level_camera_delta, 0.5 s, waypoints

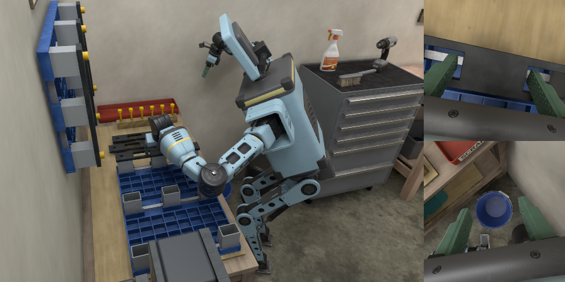R -2 747 1805, -37 93 4, 11 0 99, 61. L -190 867 1187, -14 91 39, 95 1 31, 90. Base. Camera 974, 3 56 83, 100 -5 0

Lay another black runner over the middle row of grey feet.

R500500500 L494456520496500499500 B500500500
